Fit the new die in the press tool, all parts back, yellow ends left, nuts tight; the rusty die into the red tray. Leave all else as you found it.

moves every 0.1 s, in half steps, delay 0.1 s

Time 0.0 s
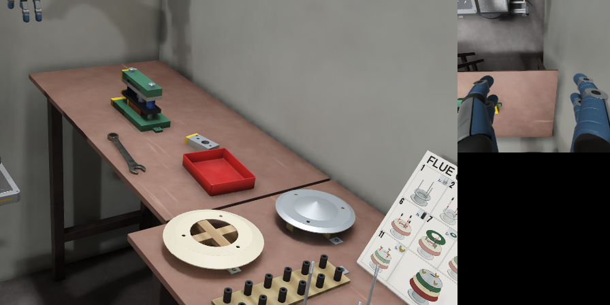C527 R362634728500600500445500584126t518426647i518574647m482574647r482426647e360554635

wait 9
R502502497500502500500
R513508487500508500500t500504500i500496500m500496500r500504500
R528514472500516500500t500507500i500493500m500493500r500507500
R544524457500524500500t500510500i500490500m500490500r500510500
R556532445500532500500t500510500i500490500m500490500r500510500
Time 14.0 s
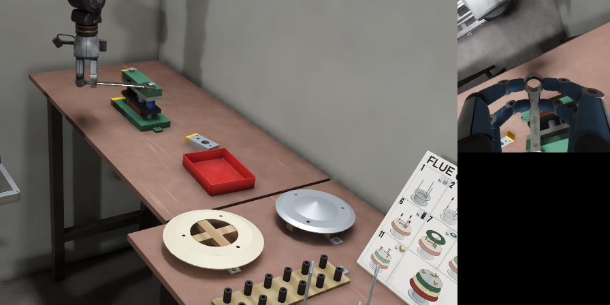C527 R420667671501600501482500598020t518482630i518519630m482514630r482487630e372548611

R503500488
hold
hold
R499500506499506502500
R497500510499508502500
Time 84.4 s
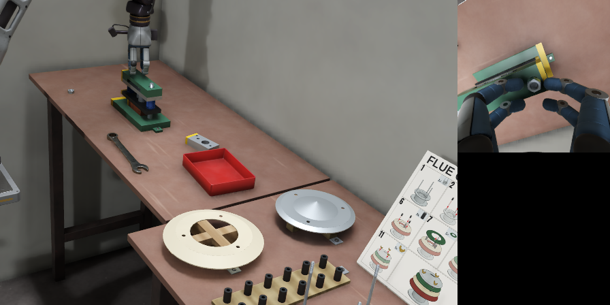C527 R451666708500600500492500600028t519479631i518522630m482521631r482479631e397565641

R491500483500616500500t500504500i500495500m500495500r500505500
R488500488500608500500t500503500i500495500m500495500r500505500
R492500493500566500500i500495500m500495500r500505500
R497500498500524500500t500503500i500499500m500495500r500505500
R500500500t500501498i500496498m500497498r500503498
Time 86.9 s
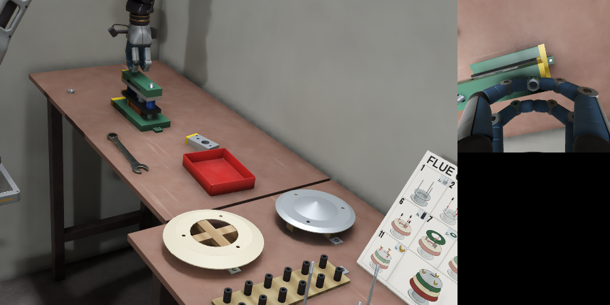C527 R451666709501600501467500594013t518485631i518514632m482505627r482494628e397565642

R499496502
hold
hold
R497496505500458500500t500509495i500486491m500494497
R491496511500414500500
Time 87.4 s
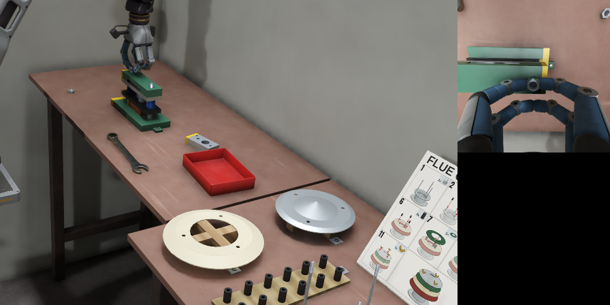C527 R450666710500600500442500582013t518485631i518514632m482505627r482494628e397566642

R487496511500400500500
R484496507500398500500
R485500502500398500500t501510494i500485491m500493496r500508495
R485500498499404502500
R491502499499440502500i500484491m500492495
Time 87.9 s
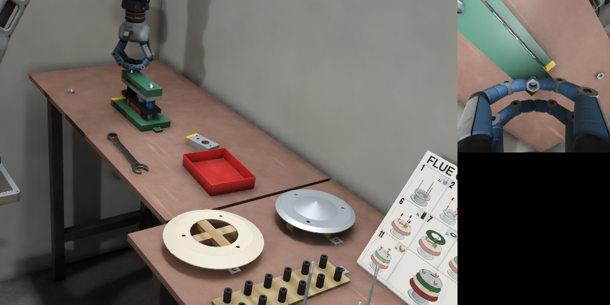C527 R447665712501600501400501506013t518485631i518514631m482505627r482494628e395565642

R497500501t500511494r500509495
R500500500i500484490r500509494
hold
hold
R500490500
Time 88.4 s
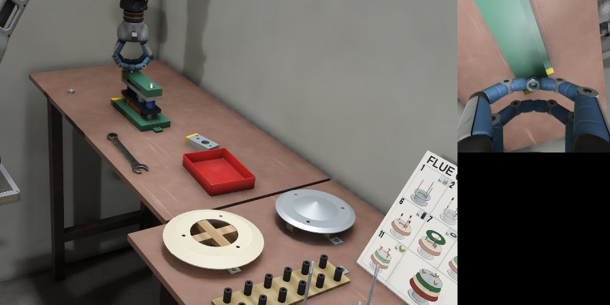C527 R446665712500600500402500480012t519485631i518514631m482505627r482494628e395565642

R498482499
R492476498500506500500
R480476498500518500500
R454490496500544500500
R426510491500568500500
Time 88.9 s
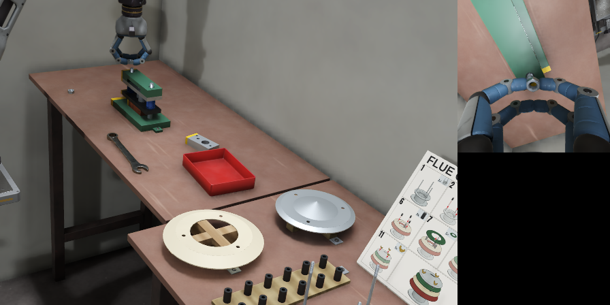C527 R444661712500600500401500486012t519485631i518514630m482505627r482494628e393563641

R411518489500580500500
R411520489500586500500
R417528490500588500500
R423534492499588502500
R437544493499590502500
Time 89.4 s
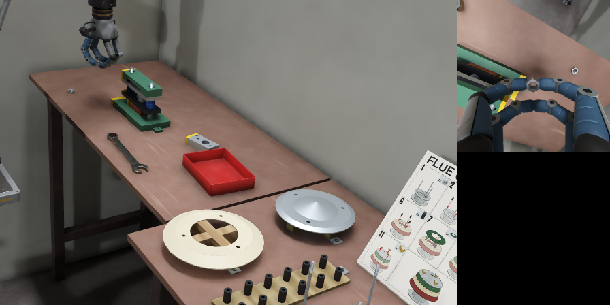C527 R422666709501600501418500557012t519485631i518514630m482505627r482494628e382558636

R450556494500590500500
R470574496500588500500
R487582499500586500500
R497582498500574500500
R499570497500558500500
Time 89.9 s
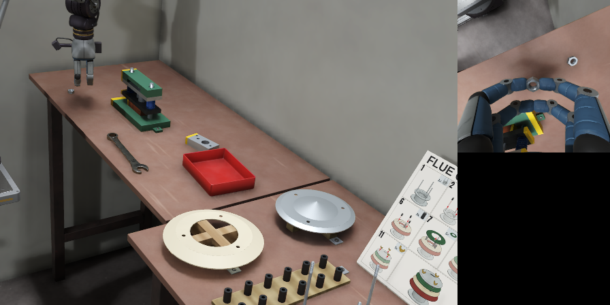C527 R410683708501600500486500599012t519485631i518514630m482505627r482494628e380560642

R500550500502534501500
R500532500t500509495i500487493m500493496r500507496
R500522500500502500500t500503498i500495498m500497499r500503499
R500516500t500499500i500499500m500501500r500499500
R500508500i500500499
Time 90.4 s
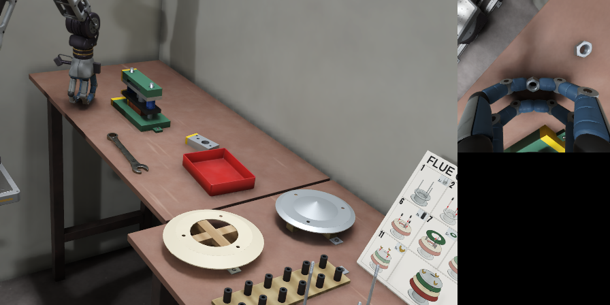C527 R410696707500600500515500599013t519485631i518514631m482505628r482494628e383565649

Rt500499500i500500499
Rt500499500i500501500m500501500r500499500
Rt500497500i500502500m500503500r500497500
Rt500493501i500506500m500509501r500491501
R500498500t500490501i500510499m500513501r500488501
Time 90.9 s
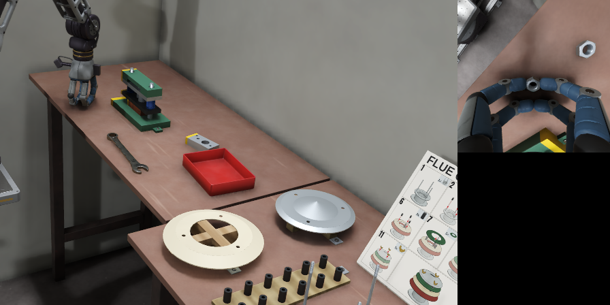C527 R410697707500600500515500599017t519483631i518516631m482508628r482492628e384565649

R500482500t499491501i500507500m500511502r500489502
R500464500t499495499i500502500m500507502
R500456500t500502499i500498500m500504501
R500462500t500505499i500498500m500502501
R500478500r500499500
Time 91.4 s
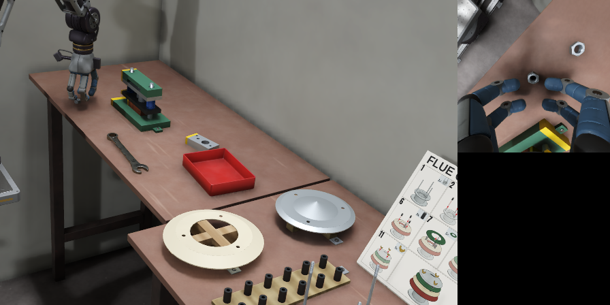C527 R410691707501600500515500599034t518474631i518523631m482521630r482479630e382562646

hold
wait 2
Rt500498502i500502502m500502502r500498502
Rt500488511i500513511m500513511r500487511
Rt500474516i500531517m500532517r500468517
Rt500458514i500540514m500540514r500460514
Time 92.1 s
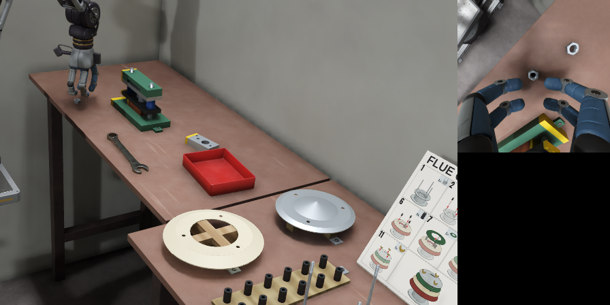C527 R410688707500600500515500599035t518475634i518526634m482525634r482475634e381561644

Rt500466506i500534506m500535506r500465506
Rt500475499i500523499m500524499r500476499
Rt500488498i500512498
Rr500494499
hold
